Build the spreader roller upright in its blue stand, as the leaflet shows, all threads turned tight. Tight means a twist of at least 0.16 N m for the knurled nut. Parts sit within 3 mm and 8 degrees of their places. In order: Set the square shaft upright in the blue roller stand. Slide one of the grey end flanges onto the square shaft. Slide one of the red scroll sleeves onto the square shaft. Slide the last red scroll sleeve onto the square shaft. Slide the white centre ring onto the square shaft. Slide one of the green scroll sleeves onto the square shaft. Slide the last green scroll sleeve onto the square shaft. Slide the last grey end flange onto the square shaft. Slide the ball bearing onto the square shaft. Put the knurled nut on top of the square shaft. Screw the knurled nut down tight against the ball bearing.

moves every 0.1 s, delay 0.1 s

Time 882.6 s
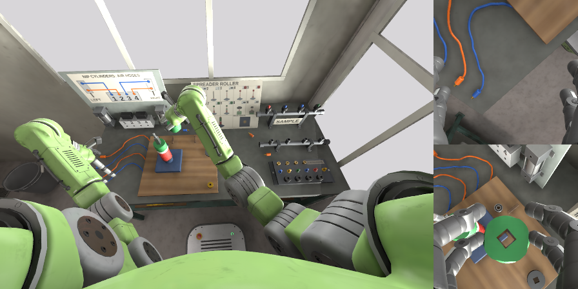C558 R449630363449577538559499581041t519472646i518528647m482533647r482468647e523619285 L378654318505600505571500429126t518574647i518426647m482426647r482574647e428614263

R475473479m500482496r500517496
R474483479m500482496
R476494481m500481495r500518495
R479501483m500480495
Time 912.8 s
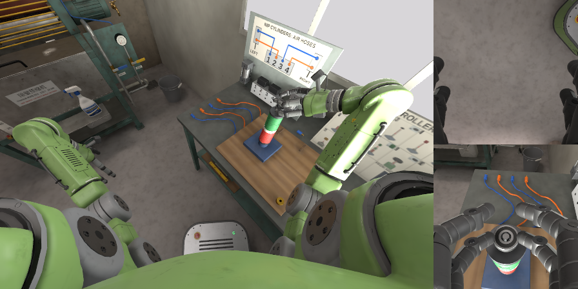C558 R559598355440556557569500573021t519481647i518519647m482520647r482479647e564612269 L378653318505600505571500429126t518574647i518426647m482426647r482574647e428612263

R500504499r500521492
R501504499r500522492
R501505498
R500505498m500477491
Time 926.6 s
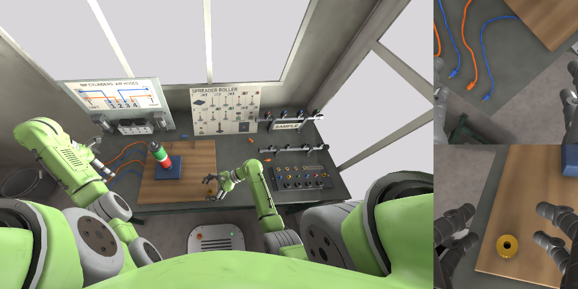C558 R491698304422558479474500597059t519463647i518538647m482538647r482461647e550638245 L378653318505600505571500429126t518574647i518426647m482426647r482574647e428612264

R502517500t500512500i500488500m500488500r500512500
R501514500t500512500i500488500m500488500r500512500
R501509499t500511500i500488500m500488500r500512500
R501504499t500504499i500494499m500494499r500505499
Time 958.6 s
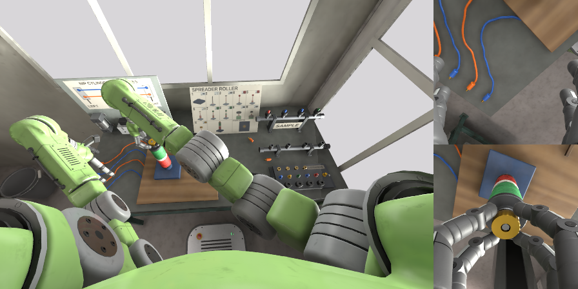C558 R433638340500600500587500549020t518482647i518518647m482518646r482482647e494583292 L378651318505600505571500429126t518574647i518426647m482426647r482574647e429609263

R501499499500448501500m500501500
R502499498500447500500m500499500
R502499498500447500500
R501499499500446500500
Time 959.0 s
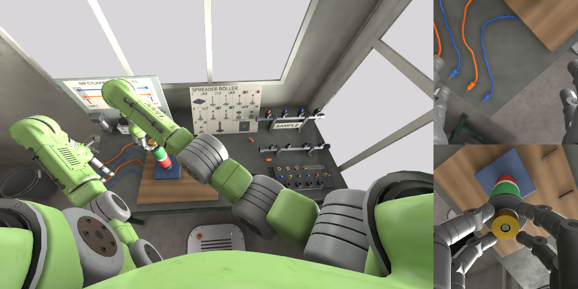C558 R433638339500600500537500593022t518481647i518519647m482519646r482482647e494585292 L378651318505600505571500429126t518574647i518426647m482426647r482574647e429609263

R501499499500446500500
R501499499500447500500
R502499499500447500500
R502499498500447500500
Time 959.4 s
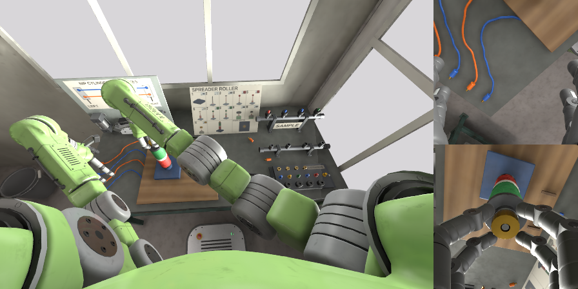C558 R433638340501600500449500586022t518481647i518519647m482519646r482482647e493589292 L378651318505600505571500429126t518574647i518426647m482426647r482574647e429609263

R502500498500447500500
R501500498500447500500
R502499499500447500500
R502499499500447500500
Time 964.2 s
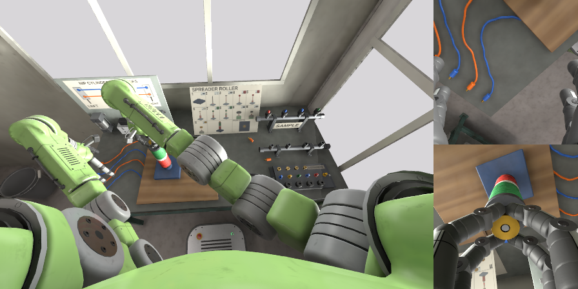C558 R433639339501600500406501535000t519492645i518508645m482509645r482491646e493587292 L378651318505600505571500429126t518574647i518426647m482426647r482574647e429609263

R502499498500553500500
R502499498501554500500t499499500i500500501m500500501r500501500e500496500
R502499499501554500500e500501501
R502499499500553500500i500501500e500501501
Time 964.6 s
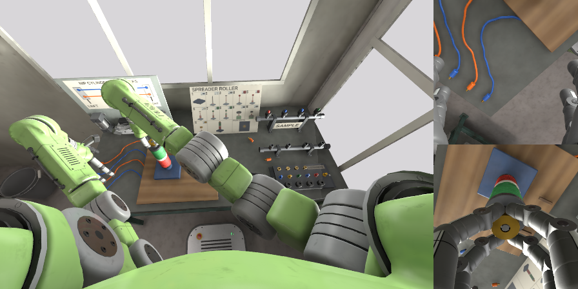C558 R433638340501600500470500595001t519491646i518508646m482509646r482491646e493583292 L378650318505600505571500429126t518574647i518426647m482426647r482574647e429608263

R502499499500553500500m500501500r500501500e501499501
R501499498500554500500e501499500
R501499498500554500500t499500501e500498500
R501499498501553500500e500500500
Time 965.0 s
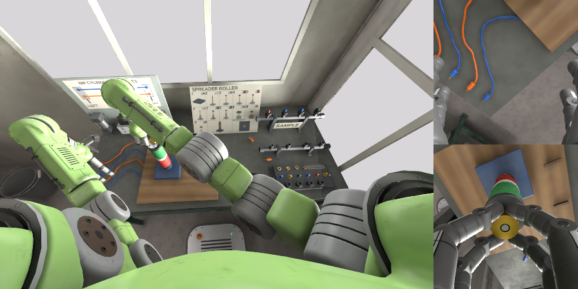C558 R433638339500600499548500588002t519491646i518509646m482510646r482491646e494583292 L378650318505600505571500429126t518574647i518426647m482426647r482574647e429608263

R502499499501553500500
R502499499500550500500m500499500e500496500
R502499499500531500500
R501499499500511500500
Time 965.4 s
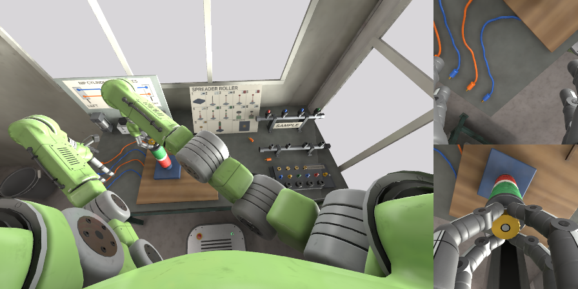C558 R433638340500600500593500538002t519491646i518509646m482510646r482491646e494582292 L378650318505600505571500429126t518574647i518426647m482426647r482574647e429608263

Rr500500499
hold
hold
R502499498500498500500t500497500i500502500m500502500r500498500
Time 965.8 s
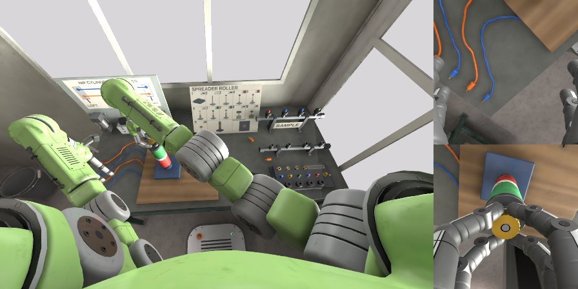C558 R433638340500600500596500528002t519491647i518509646m482510646r482490646e494581292 L378650318505600505571500429126t518574647i518426647m482426647r482574647e429608263

R502499498500495500500t500493500i500506500m500506500r500494500
R502499499500489501500t500491500i500509500m500508500r500492500
R501499499500482501500t499492500i500508500m500508500r500492500
R501499499500468500500m500506500
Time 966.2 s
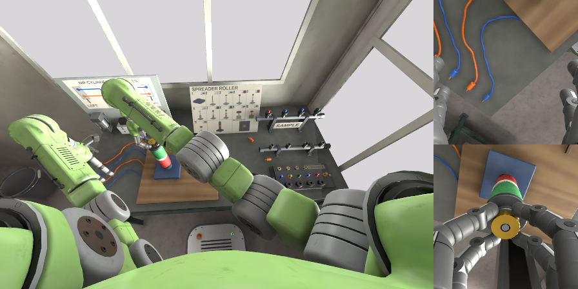C558 R433638340500600499590501544018t519482646i518517646m482517646r482483646e494582292 L378650318505600505571500429126t518574647i518426647m482426647r482574647e429608263

R501499499500454500500m500502500
R502500498500448500500t500500501
R502499498500447501500t500501500
R502499499500446501500
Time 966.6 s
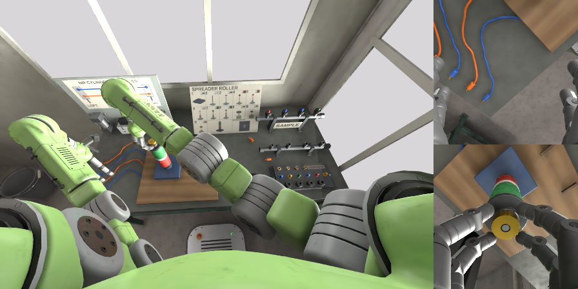C558 R433638339500600499537501593022t518481647i518519646m482519646r482481646e494585292 L378650318505600505571500429126t518574647i518426647m482426647r482574647e429608263

R502499499500446501500
R502500499500447500500r500501500
R501499499500447500500
R501499499500447500500
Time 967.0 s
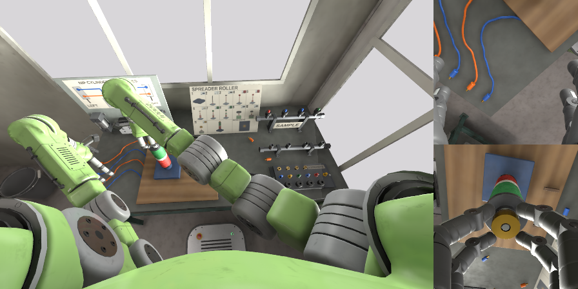C558 R433638340500600499458501591021t518482647i518519646m482519646r482481646e493588293 L378650318505600505571500429126t518574647i518426647m482426647r482574647e429608263

R502499498500447500500
R501499498500446501500
R502499499500446500500
R502499499500447500500
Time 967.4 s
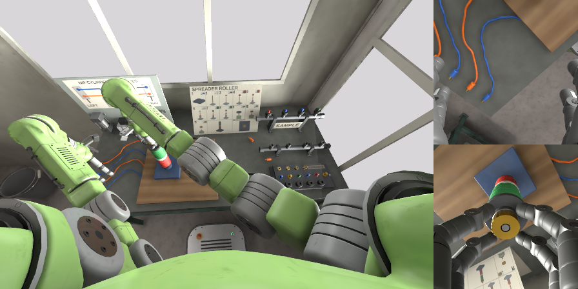C558 R433638340500600499409500541021t518482647i518519646m482519646r482482646e493590293 L378650318505600505571500429126t518574647i518426647m482426647r482574647e429608263

R501499498500447500500
R501499498500447500500
R502499499500447500500
R502499499500447500500
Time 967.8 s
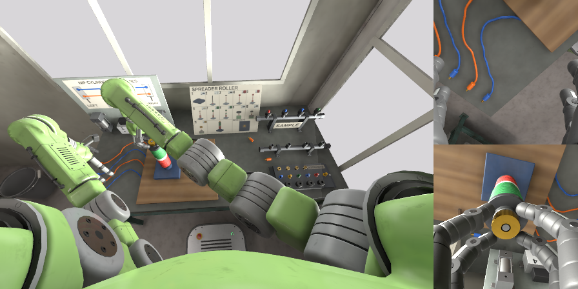C558 R433638340501600500411501454021t518482647i518519646m482519646r482482646e492593293 L378650318505600505571500429126t518574647i518426647m482426647r482574647e429608263

R502499499500447500500
R501499498500446501500
R501499498500447501500
R502500498500447500500
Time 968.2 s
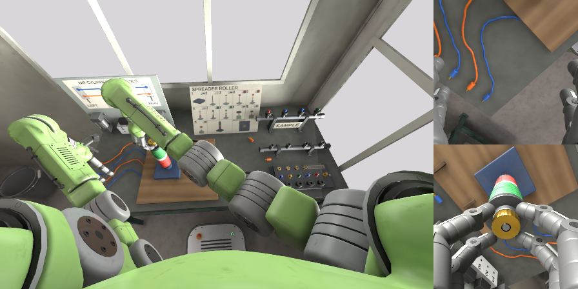C558 R433638340500600500462500407021t518482647i518519646m482519646r482482646e492595293 L378650318505600505571500429126t518574647i518426647m482426647r482574647e429608263

R502499499500446500500
R501499499500447500500
R502499499500447500500
R502499498500446500500
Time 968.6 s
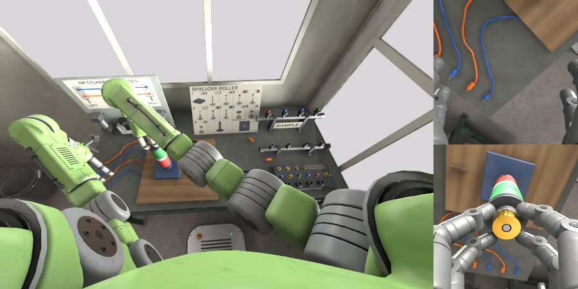C558 R433638340501600500541500409021t518482647i518519646m482519646r482482646e491596293 L378650318505600505571500429126t518574647i518426647m482426647r482574647e429608263

R502499498500447501500
R501498498500447501500
R502499499500447500500
R502499499500447500500
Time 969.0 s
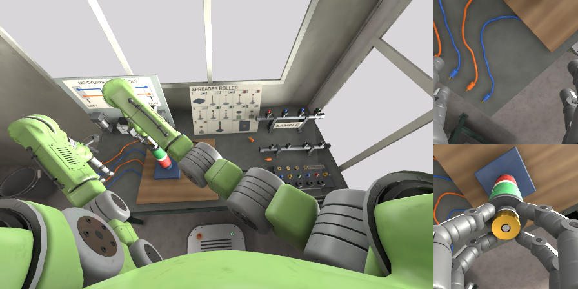C558 R433638340500600500597500476021t518482647i518519646m482519646r482482646e491598294 L378650318505600505571500429126t518574647i518426647m482426647r482574647e429608263

R502499499500450501500
R502499498500469501500
R502499498500489500500
hold
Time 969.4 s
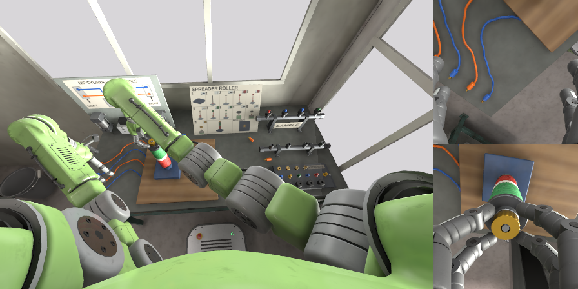C558 R433638339500600500597500524021t518482647i518519646m482519646r482482646e491599294 L378650318505600505571500429126t518574647i518426647m482426647r482574647e429608263

hold
R502499499500502500500t500503500i500498500m500498500r500502500
R502499499500505500500t500505500i500496500m500496500r500504500
R501499498501511500500m500496500
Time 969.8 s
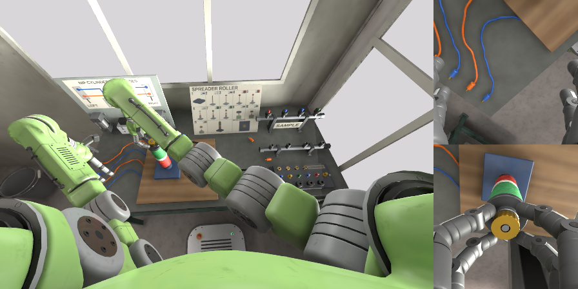C558 R433638340500600499598500522019t518483647i518518646m482518646r482482646e491598294 L378650318505600505571500429126t518574647i518426647m482426647r482574647e429608263

R501499498501518500500t500505500i500496500m500496500r500504500
R502499498500532500500i500496500m500496500r500504500
R502499499500544500500i500496500m500496500r500504500
R502499499500550500500i500500501m500499500r500500501
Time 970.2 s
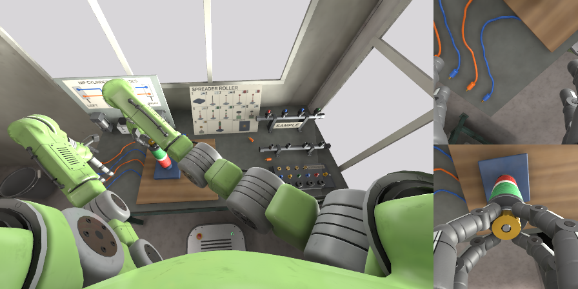C558 R433638340500600500597500475009t518488647i518513646m482514647r482488646e491598294 L378650318505600505571500429126t518574647i518426647m482426647r482574647e429608263

R502499498500551500500t500505498i500495498m500494497r500505498
R502499498500551500500t500510496i500489495m500487494r500511495
R501499499500551500500t500513495i500484493m500482493r500516493
R502498499500551500500m500486494
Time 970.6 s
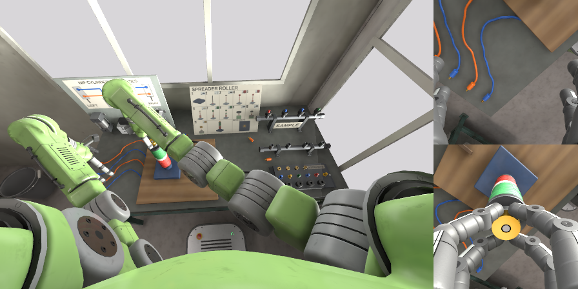C558 R433638340500600500552500415001t519492645i518509645m482509645r482491645e492596293 L378650318505600505571500429126t518574647i518426647m482426647r482574647e429608263

R502498499500552500500m500487495
R502498499500552500500t499507496i500489495m500489495r500511495e500495501
R502498498500551500500t499505498i500491497m500491497r500509497
R501498498500551500500t499504498i500493497m500493497r500507497
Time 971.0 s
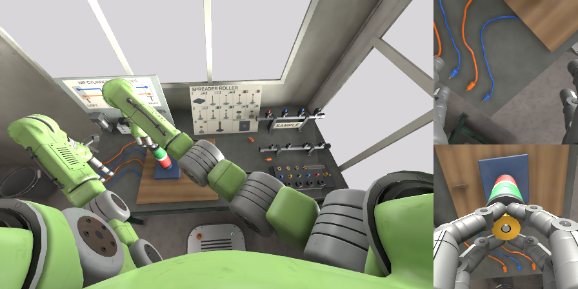C558 R433638340500600499486500401000t519493645i518509645m482509645r482492645e492594293 L378650318505600505571500429126t518574647i518426647m482426647r482574647e429608263

R501498499500551500500t499503499i500494498m500494498r500506498
R502498499500551500500i500496498m500495498r500505498
R502498499500551500500t499502499i500497499m500496499r500504499e500494501
R502499499500551500500t499501499i500498499m500497499r500503499
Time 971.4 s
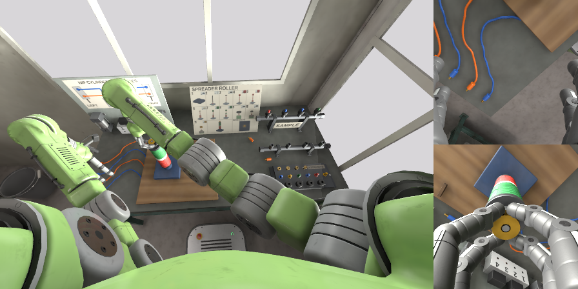C558 R433638340500600499415500447001t519492646i518509645m482509645r482491646e493591293 L378650318505600505571500429126t518574647i518426647m482426647r482574647e429608263

R502499498499551500500i500499500m500498500r500502500
R502499498499552500500t499500500m500499500r500501500
R502499499500552500500m500498500
R501499499500551500500m500498499e499493500
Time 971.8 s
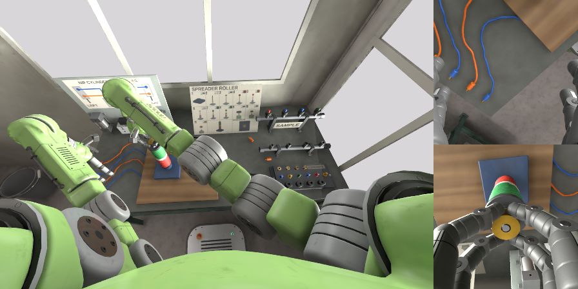C558 R433638340499600499402500521003t519491646i518510646m482510646r482491646e494587292 L378650318505600505571500429126t518574647i518426647m482426647r482574647e429608263

R501499498500550500500
R502499498500545500500i500500499m500499500
R502499499500540500500i500501500r500500499
R501499499500538500500m500499500r500499500
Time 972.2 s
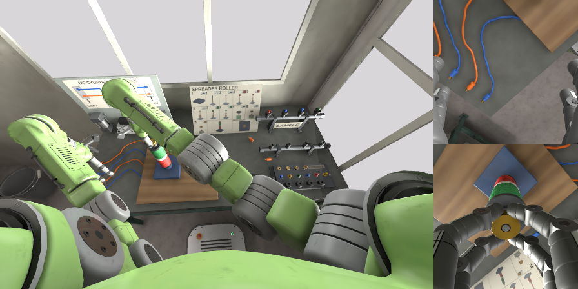C558 R433638339499600500438500578003t519490646i518509645m482511646r482492646e494584292 L378650318505600505571500429126t518574647i518426647m482426647r482574647e429608263

R501499499500537500500t500502500e499497501
R502499499500537500500e499502501
R502498499500538500500t500503499
R502499499500538500500t500502499i500504501
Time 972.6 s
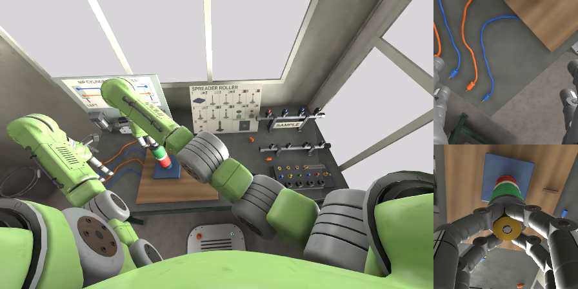C558 R433637340500600500488500599000t519491647i518507645m482515648r482489647e494582292 L378649318505600505571500429126t518574647i518426647m482426647r482574647e429608263

R502499499500538500500i500504501
R502499499500537501500t500501500
R501499499500537501500t500499500m500497499
R502499498500537500500t500501500m500498499r500499500
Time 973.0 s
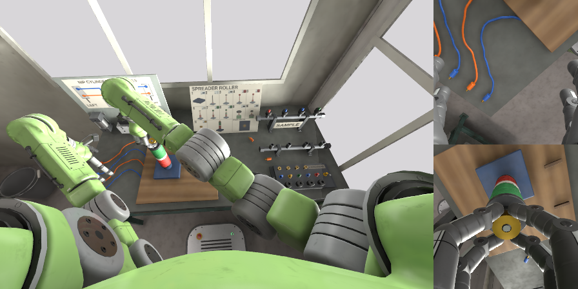C558 R433637340499600500543501590002t519491647i518509645m482513647r482489646e494579292 L378649318505600505571500429126t518574647i518426647m482426647r482574647e429608263

R502499499500535499500i500502501
R501499499500522500500
hold
R502499498
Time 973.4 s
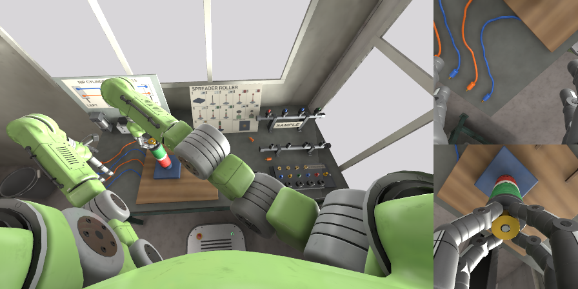C558 R433637340499600500570501571005t519490647i518511646m482513647r482489646e494576291 L378649318505600505571500429126t518574647i518426647m482426647r482574647e429608263

hold
hold
R501499499500498500500e498503501
R501499499500495500500t499499499i500502500m500499499r500499500
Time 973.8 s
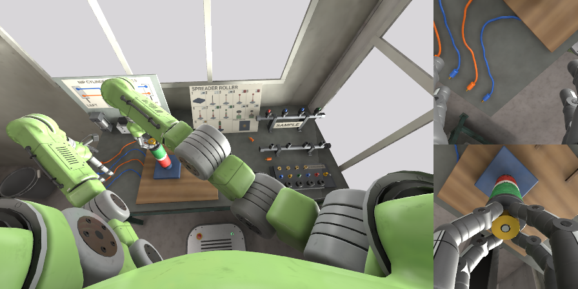C558 R433637340499600500569501572005t519490647i518511646m482513647r482489646e494576291 L378649318505600505571500429126t518574647i518426647m482426647r482574647e429607263

R502499499500490500500t499495499i500505500m500503499r500495500
R502499499500483500500t499491499i500507500m500505499r500493500
R502499498501470500500m500506500r500494500
R502499498501459500500t500495500m500504500
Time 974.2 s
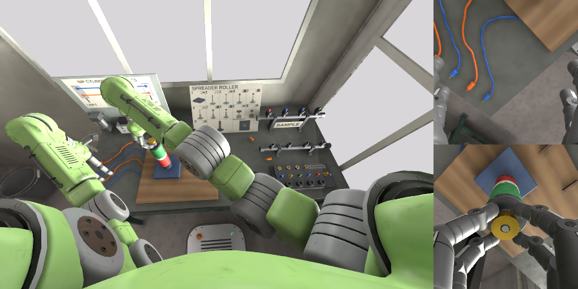C558 R433637340500600500547500588018t518483646i518517646m482517646r482483646e494578291 L378648318505600505571500429126t518574647i518426647m482426647r482574647e429607263

R502499498500455500500
R501500499500454500500
R501499499500453501500
R501499498500453501500
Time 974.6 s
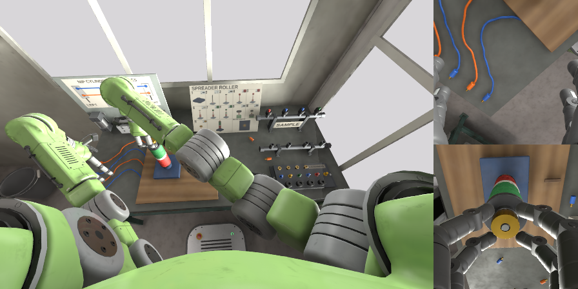C558 R433637339499600500479500598022t518481646i518519646m482519646r482481647e494581292 L378648318505600505571500429126t518574647i518426647m482426647r482574647e429607263

R502499499501454500500
R502500499500454500500
R502500498500454500500
R502499499501454500500
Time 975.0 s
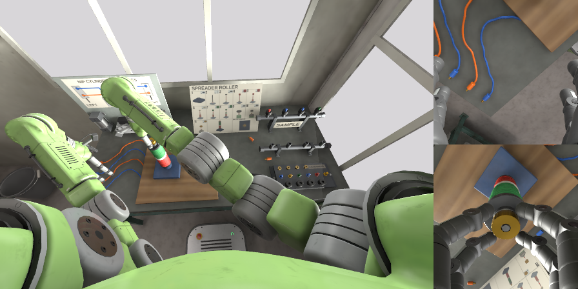C558 R433637340499600500421499561022t518481646i518519646m482519646r482481647e494584292 L378648318505600505571500429126t518574647i518426647m482426647r482574647e429607263

R501499499500454500500
R501499499500457500500
R501499499500473500500
R502499498500490500500
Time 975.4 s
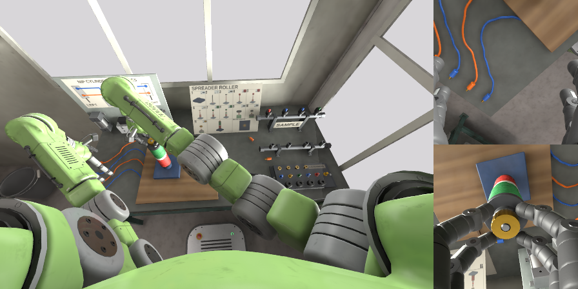C558 R433637340499600500401499510022t518481646i518519646m482519646r482481647e494586292 L378648318505600505571500429126t518574647i518426647m482426647r482574647e429607263

hold
hold
R501499499500503500500t500502500i500498500m500498500r500503500
R501499499500505500500t500504500i500496500m500496500r500505500
